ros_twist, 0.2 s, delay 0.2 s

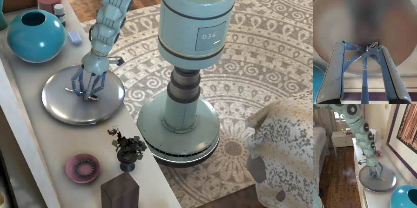R 176 -538 17, -5 -27 -96, 49 -85 21, 29, tips 0 -19 188, -8 3 178, 12 17 192, -13 18 191, -21 -7 191. Camera 1287 -854 1275, -58 32 -75, 42 90 6

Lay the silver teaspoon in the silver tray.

twist: {linear: {x: 0.000, y: 0.000, z: 0.000}, angular: {x: 0.00, y: 0.00, z: 0.00}}
gripper: {position: 0.038}
thumb: {thumb_x: 0.000, thumb_y: -0.022, thumb_z: 0.012}
index: {index_x: 0.000, index_y: 0.000, index_z: 0.000}
middle: {middle_x: 0.000, middle_y: 0.000, middle_z: 0.000}
ring: {ring_x: 0.000, ring_y: 0.000, ring_z: 0.000}
little: {little_x: 0.000, little_y: 0.000, little_z: 0.000}
